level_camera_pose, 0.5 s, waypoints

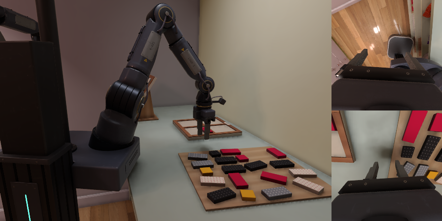R 163 358 975, 1 100 0, 37 0 -93, 48. L -589 123 1153, 0 100 0, 99 0 -14, 110. Base. Camera 436, 0 25 97, 100 1 0
R541590494501600500537500407048 L353531538500600500599500486110 B500500500

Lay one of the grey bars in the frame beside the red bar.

R536593472500600500484500401048
